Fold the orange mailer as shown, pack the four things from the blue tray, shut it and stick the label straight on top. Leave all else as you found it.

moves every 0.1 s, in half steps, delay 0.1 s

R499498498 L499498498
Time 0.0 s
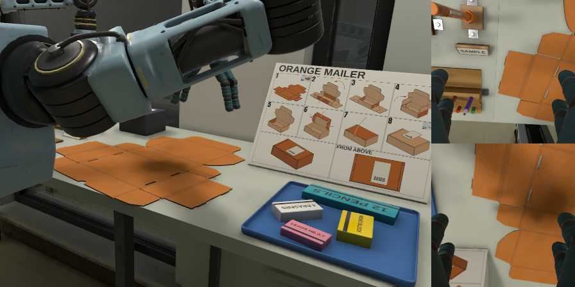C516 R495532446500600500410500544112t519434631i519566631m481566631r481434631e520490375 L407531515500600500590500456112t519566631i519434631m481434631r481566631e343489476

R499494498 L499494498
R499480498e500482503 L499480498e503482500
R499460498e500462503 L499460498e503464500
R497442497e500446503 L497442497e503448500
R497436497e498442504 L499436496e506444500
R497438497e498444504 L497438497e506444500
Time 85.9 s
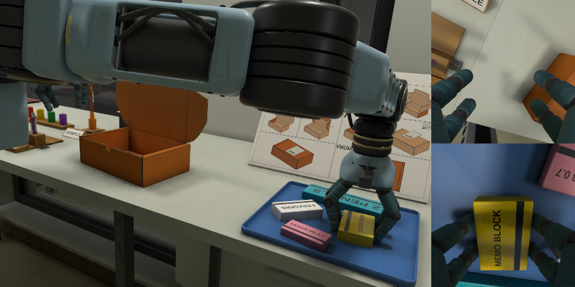C516 R564574391500600500409500542049t519468631i519533631m481533631r481468631e517505332 L400546492518598507598482496063t519540631i519460631m481460631r481540631e315494475

R471406515500492500500
R438410533500482500500
R406436550500472500500
R384462564500464500500
R375476569500462500500
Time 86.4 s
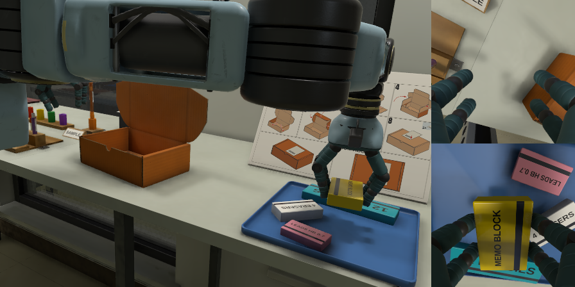C516 R554558397501600500405501531049t519468631i519533631m481533631r481468631e516502330 L400546492518598507598482496063t519540631i519460631m481460631r481540631e315494475

R373482570498462501500
R373484570500462503500
R372486572500460503500e515496548
R370486570500460503500e514494556
R370484570501460502500e515494569
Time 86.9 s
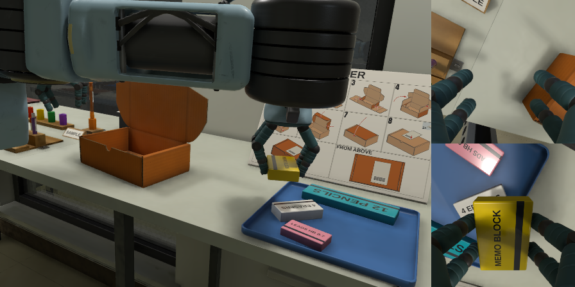C516 R530554411501600500400501507049t519468631i519533631m481533631r481468631e517502335 L400546492518598507598482496063t519540631i519460631m481460631r481540631e315494475

R370484570501462502500e512496577
R370484570501462502500e507496587
R370484570501460502500e502490599
R373484570501460502500e497490606
R374486572501460502500
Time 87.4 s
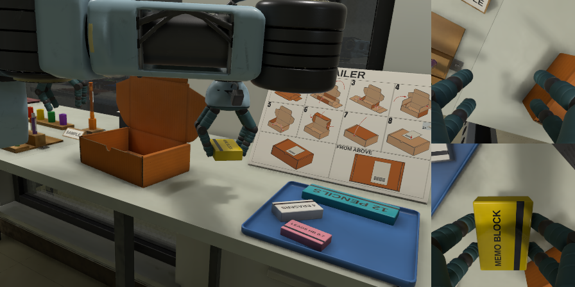C516 R501551428501600500403501476049t519468631i519533631m481533631r481468631e520500356 L400546492518598507598482496063t519540631i519460631m481460631r481540631e315494475

R376488576500462503500
R377492578500462503500
R379496581501460502500
R379498584501460502500
R381500585501460502500
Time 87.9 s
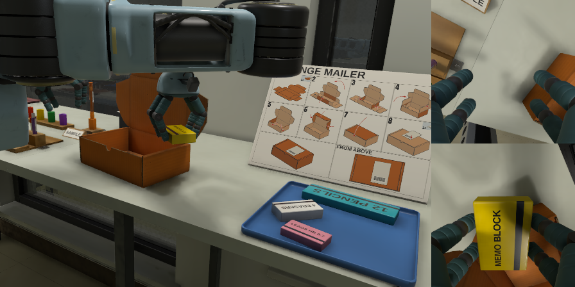C516 R478549443500600500412500452049t519468631i519533631m481533631r481468631e516499377 L400546492518598507598482496063t519540631i519460631m481460631r481540631e315495475

R382500587501460502500
R383500585503460500500
R385506584503462500500
R400534574503466500500
R419568562501472502500
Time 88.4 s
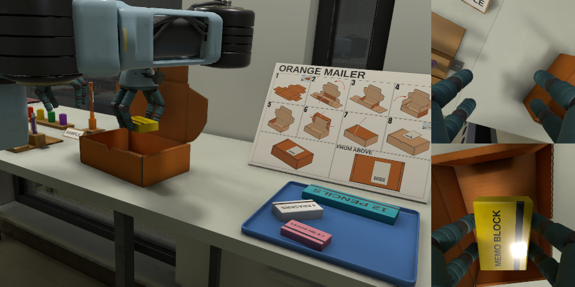C516 R454549462500600499430500429049t519468631i519533631m481533631r481468631e500499401 L400546493518598507598482496063t519540631i519460631m481460631r481540631e315495475

R453604541 L500498497
R480620523
R497600508504498502500
R500566500
R500538497
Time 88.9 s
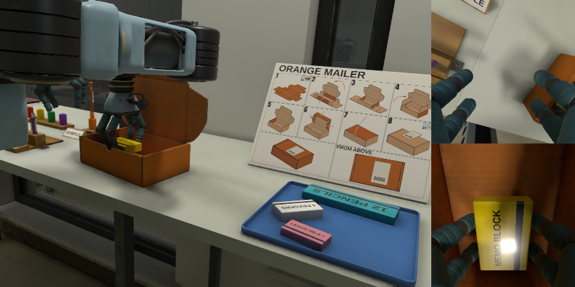C516 R443569471500600499439499420049t519468631i519533631m481533631r481468631e489508410 L400546493518598507598482496063t519540631i519460631m481460631r481540631e315495475

R500526497
R500516497
hold
hold
hold
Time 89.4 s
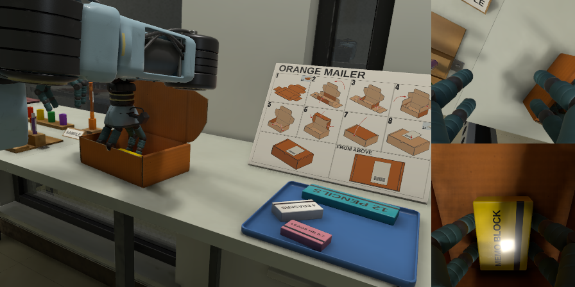C516 R443575471500600500439500420049t519468631i519533631m481533631r481468631e489511410 L400546493518598507598482496063t519540631i519460631m481460631r481540631e315495475

hold
hold
R502498496
R503498495
hold
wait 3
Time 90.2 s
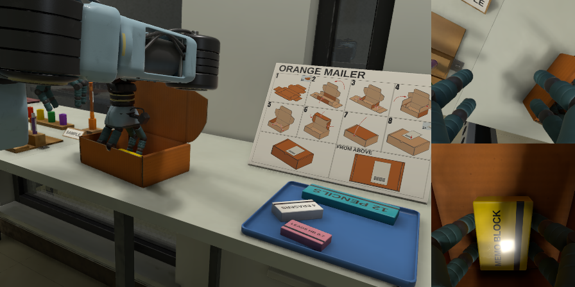C516 R444575471500600500439500420049t519468631i519533631m481533631r481468631e489511409 L400546493518598507598482496063t519540631i519460631m481460631r481540631e315495475

Rt500505499i500491499m500491499r500508499
R500492497t500499500i500499500m500499500r500499500
R500470497t500498500i500502500m500502500r500498500
R500448497t500496500i500504500m500504500r500496500
R502452496t500495500i500506500m500506500r500495500
R500470497
Ri500503500m500503500
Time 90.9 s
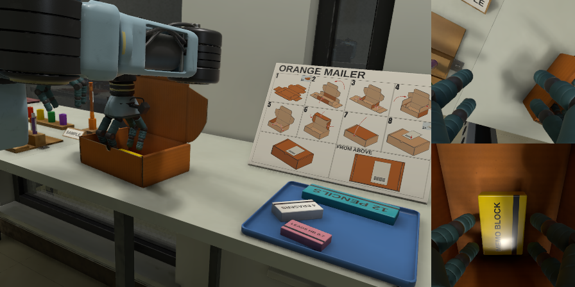C516 R444568471500600501439500420060t519462631i519538631m481538631r481462631e490507409 L400546492518598507598482496063t519540631i519460631m481460631r481540631e315495475

Rr500499500
hold
R502492496t500504500i500496500m500496500r500504500 Lt500494500i500505500m500506500r500494500
R502452493i500494500m500494500r500506500 Lt500488500i500511500m500512500r500488500
R507410486500498500500i500496500m500496500r500504500 Lt500488500i500512500m500512500r500488500
R531398465500490500500t500504500i500494500m500494500r500506500 Lt500488500i500512500m500512500r500488500
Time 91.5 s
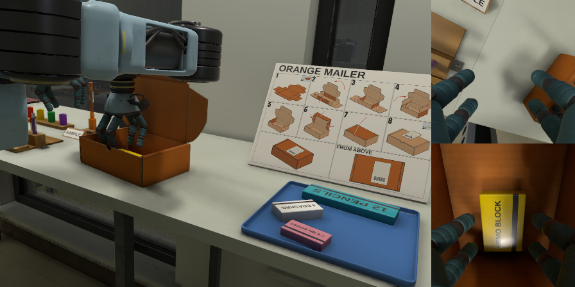C516 R444563470500600500439500420055t519464631i519536631m481535631r481465631e491504409 L400546493518598507598482496050t519532631i519466632m481467631r481533631e315495475

R562416443500484500500t500501500i500499500m500500499r500499500 Lt500488500i500513500m500512500r500488500
R593450424500478500500i500501500m500501500r500499500 Lt500488500i500513500m500513500r500487500
R610478413500474500500i500502500 Lt500496499i500508498m500507498r500493498
R617494409497472500500 Lt500485494i500524490m500524490r500476490
R616502407497472500500 Lt500495499i500508498m500508498r500493498
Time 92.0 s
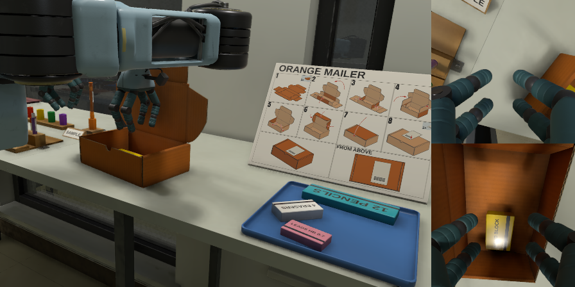C516 R459550458500600502451501413052t519466631i519534631m481535631r481465631e507500393 L400546493518598507598482496019t519518631i519483631m481483631r481517630e315495475

R616504407497472500500 Lt500486495i500519492m500519492r500481492
R616504407499472498500e555500378 Lt500502502i500499502m500499502r500501502
R617504406499472498500 Lt500506503i500491504m500492504r500508504
R617502406497472500500 Lm500491504
R618504408497472500500
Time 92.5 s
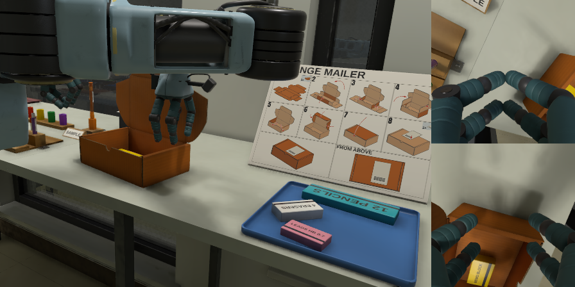C516 R481550441500600501467501405053t519466631i519535631m481535631r481465631e517500372 L400546493518598507598482496002t519511630i519493628m481492628r481508628e314494475

R618504410497470500500
R619510415499470498500
R622516421499468498500
R626526428499466498500
R629532438499464498500
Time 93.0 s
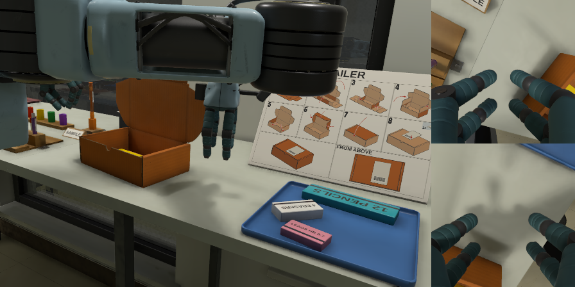C516 R506552423499600501489501401053t519466631i519535631m481535631r481465631e520502347 L400546492518598507598482496013t519515631i519485631m481485631r481514631e314494475

R630538445499464498500
R631540450499462498500
R630540448499462498500
R624538451500464497500
R589526462500474497500
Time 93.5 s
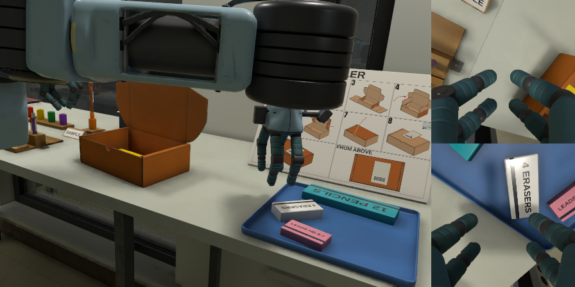C516 R536560410498600500518500402053t519466631i519535631m481535631r481465631e517504335 L400546492518598507598482496013t519515631i519485631m481485631r481515631e315494475

hold
R513504494
hold
hold
hold
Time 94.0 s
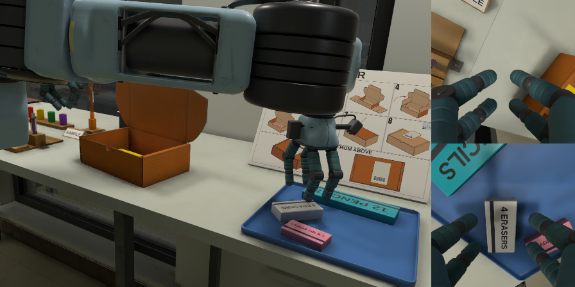C516 R545563406499600500527500404053t519466631i519535631m481535631r481465631e517504335 L400546492518598507598482496013t519515631i519485631m481485631r481515631e315494475

hold
hold
R496498501
hold
hold
hold
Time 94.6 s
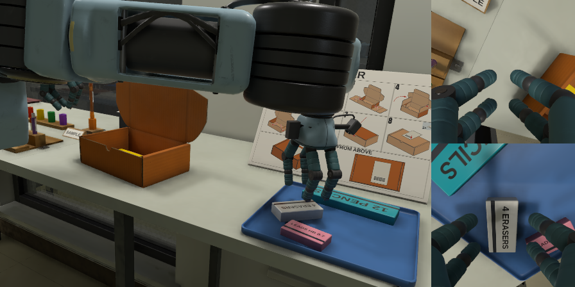C516 R545563407500600500527500404053t519466631i519535631m481535631r481465631e517504335 L400546492518598507598482496013t519515631i519485631m481485631r481515631e315494475

hold
R499514498
R500528500
R500540500
R502542499
R500542497e502502506
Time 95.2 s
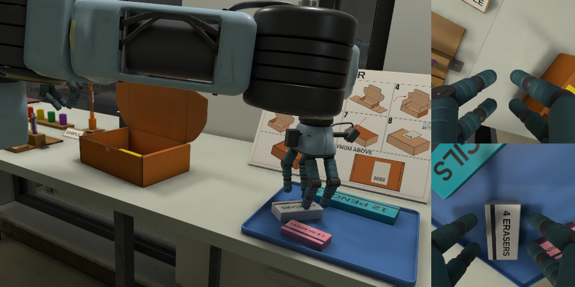C516 R545568407499600500527500404053t519466631i519535631m481535631r481465631e518505336 L400546492518598507598482496013t519515631i519485631m481485631r481515631e315494475

R499540496
R499528498
hold
hold
hold
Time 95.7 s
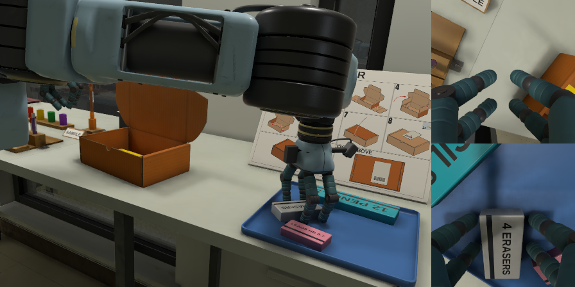C516 R545574407500600500527500404053t519466631i519535631m481535631r481465631e518505337 L400546492518598507598482496013t519515631i519485631m481485631r481515631e315494475

hold
Rt500505500i500495500m500495500r500505500
hold
Rt500505500i500495500m500495500r500505500
Rt500505500i500495500m500495500r500505500
Rt500505500i500495500m500495500r500505500
Rt500505500i500495500m500495500r500505500
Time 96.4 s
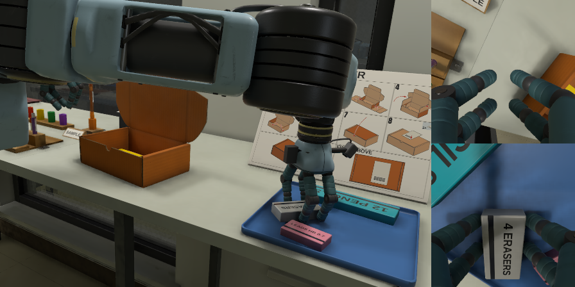C516 R545574407500600500527500404040t519473631i519529631m481529631r481472631e518505337 L400546492518598507598482496013t519515631i519485631m481485631r481515631e315494475

Rt500501500i500498500m500498500r500502500
Rt500504499i500491498m500492498r500508498
Rt500509498i500485496m500485496r500514496
Rt500511497i500481495m500482495r500517495
R497490500
R496476498i500483495
R491448502500502500500
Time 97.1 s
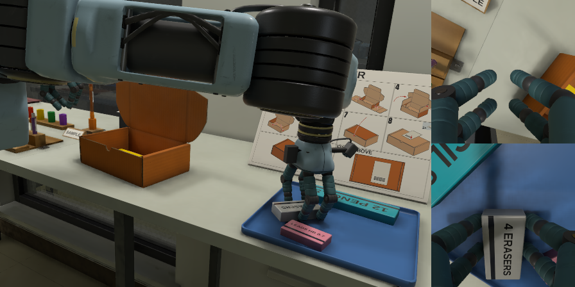C516 R545573407500600500527500404037t519474631i519528631m481527631r481473631e518505336 L400546492518598507598482496013t519515631i519485631m481485631r481515631e315494475

R483412504500506500500
R456400517500514500500
R421412531500522500500
R391438545500530500500
R376454552500536500500
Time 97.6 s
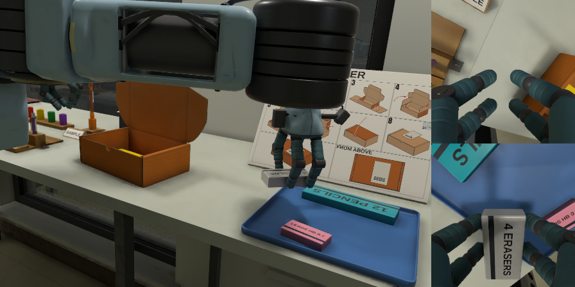C516 R537558410500600500518500402037t519474631i519527631m481527631r481473631e518503335 L400546492518598507598482496013t519515631i519485631m481485631r481515631e315494475

R370464555498538501500
R370468557500540503500e511490559
R368474562500540503500e510490576
R371480567501540502500e507488587 Le500496500
R373488573500540500500
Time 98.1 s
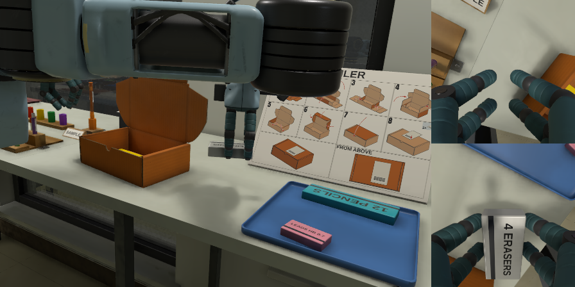C516 R510550423500600500490500401037t519474631i519527631m481527631r481473631e519501345 L400546492518598507598482496013t519515631i519485631m481485631r481515631e315494475

R376494576501540502500
R378496579501540502500
R378498579501540502500
R378500579501540502500
R377502581501540502500
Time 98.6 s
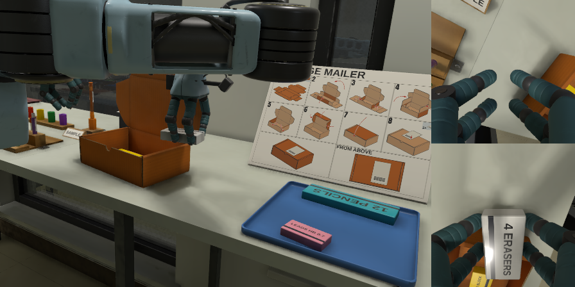C516 R482549441501600500459500409037t519474631i519527631m481527631r481473631e517500374 L400546492518598507598482496013t519515631i519485631m481485631r481515631e315494475

R388520576501538502500e450504613
R405550567501532502500e451512596
R434586549501524502500
R464616529
R489614512
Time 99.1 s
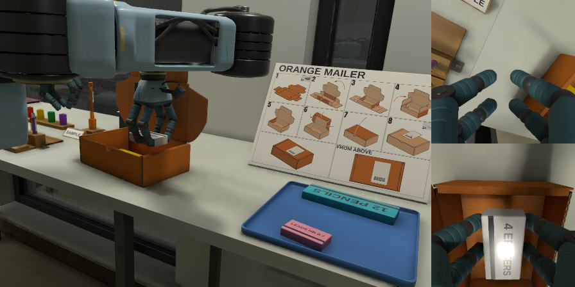C516 R464559454500600499441499420037t519474631i519527631m481527631r481473631e509502391 L400546493518598507598482496013t519515631i519485631m481485631r481515631e315494475

R498584501
R500550497
R500530497
R500520497
R502512499
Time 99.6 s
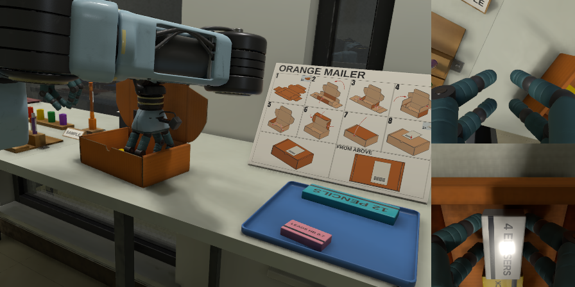C516 R464574456500600500440500420037t519474631i519527631m481527631r481473631e507509393 L400546492518598507598482496013t519515631i519485631m481485631r481515631e314494475

hold
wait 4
R502500496
hold
hold
R502500496
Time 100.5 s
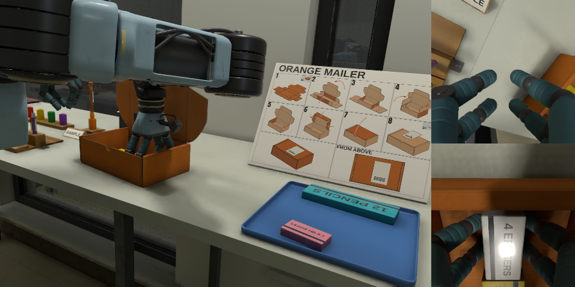C516 R464575455500600500440500420037t519474631i519527631m481527631r481473631e507510392 L400546493518598507598482496013t519515631i519485631m481485631r481515631e314494475

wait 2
R500498497t500508498i500487497m500488497r500512497
R500490497t500503499i500496499m500496499r500504499
R499450496t500499500i500501500m500501500r500499500
R499404493t500497500i500503500m500503500r500497500
R512374484t500495500i500505500m500505500r500495500
R532374470t500486500i500514500m500514500r500486500
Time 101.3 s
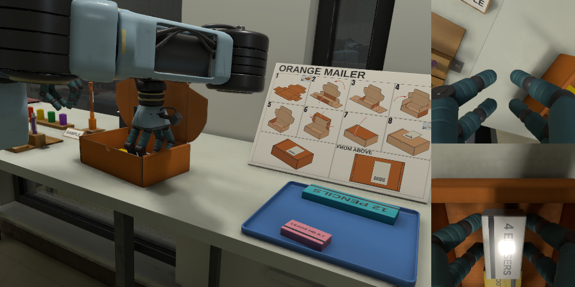C516 R464568455500600500440500420041t519472631i519530631m481529631r481471631e508507392 L400546493518598507598482496013t519515631i519485631m481485631r481515631e314494475

R565408449t500488500i500511500m500512500r500489500
R594448431t500492500m500508500
R613482420i500502500
R621498416
R625506421499498498500
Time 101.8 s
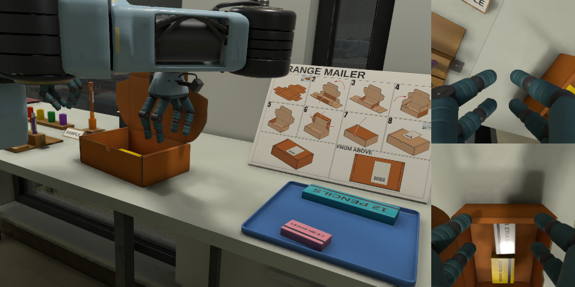C516 R477551445500600501440501420065t519459631i519541631m481541631r481460631e515500378 L400546493518598507598482496013t519515631i519485631m481485631r481515631e314494475

R628510428
R635514441
R639518453e508502427
R642520462e502500445
R641520467500498500500e500500460
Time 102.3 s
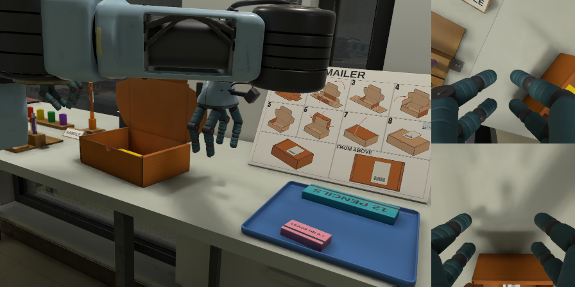C516 R505553431500600501441500420065t519459631i519541631m481541631r481459631e520502356 L400546492518598507598482496013t519515631i519485631m481485631r481515631e314494475

R641522470
R642522472
R644522470
R644522470
R642520472
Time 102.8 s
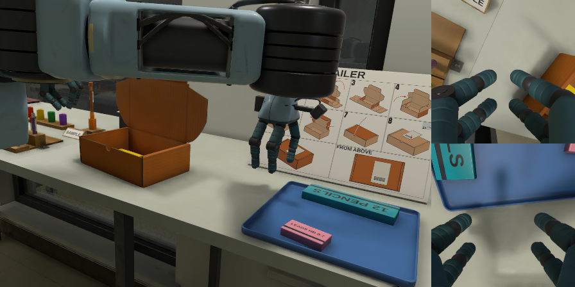C516 R538558424498600500441499419065t519459631i519541631m481541631r481459631e520503350 L400546492518598507598482496013t519515631i519485631m481485631r481515631e314494475

R642522472
R642522472
R634520474499498496500
R594514480
R548506488
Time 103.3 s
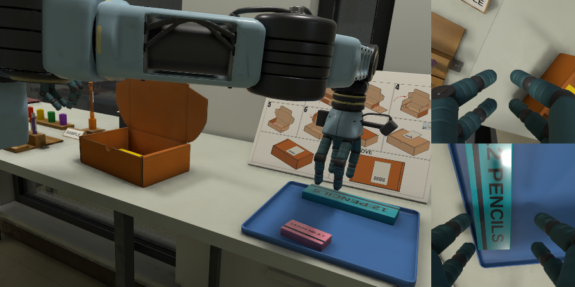C516 R568563419498600500442499419065t519459631i519541631m481541631r481459631e519505361 L400546492518598507598482496013t519515631i519485631m481485631r481515631e314494475

hold
hold
hold
hold
hold
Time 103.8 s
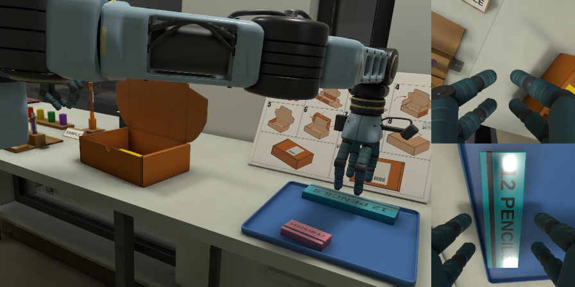C516 R571563418500600500442500419065t519459631i519541631m481541631r481459631e519505361 L400546492518598507598482496013t519515631i519485631m481485631r481515631e314494475

R497500500
hold
hold
R494514500500502500500
R493532501
R493546501500502500500
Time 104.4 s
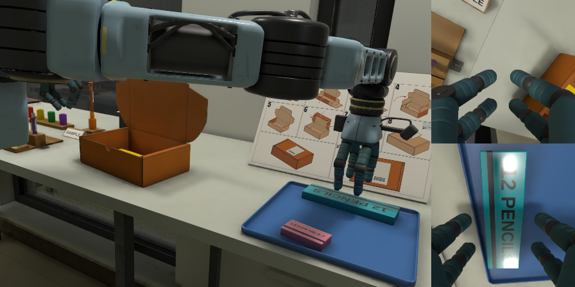C516 R571564418500600500442500419065t519459631i519541631m481541631r481459631e519506361 L400546492518598507598482496013t519515631i519485631m481485631r481515631e314494475

R494546500
R493532492
R491516489
R488504484
R486502483
